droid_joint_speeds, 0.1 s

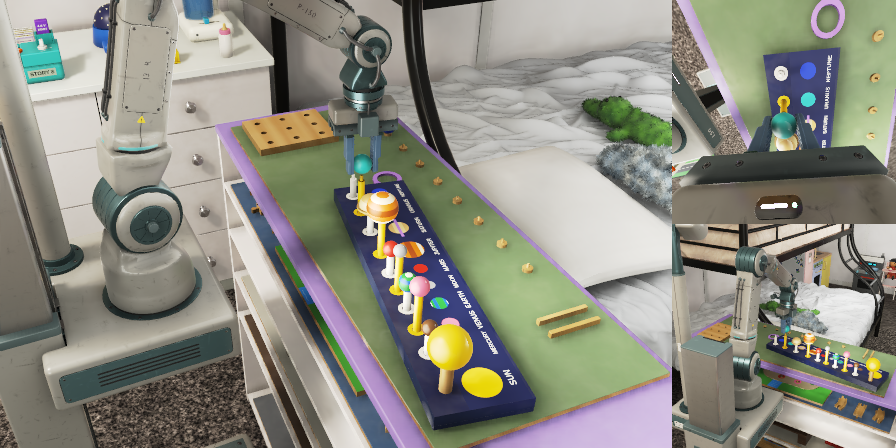R joints -9 7 -10 117 2 56 100, 452 -2 134, -1 1 -100, 98 -20 -1, 33. Torso joints 542. Base. Camera -49 -999 754, 34 76 -56, 91 -42 -1

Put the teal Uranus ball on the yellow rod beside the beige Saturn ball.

[0.01, 0.02, 0.00, 0.06, 0.01, -0.08, -0.02, 1.00, 0.000, 0.000, 0.000, 0.00]
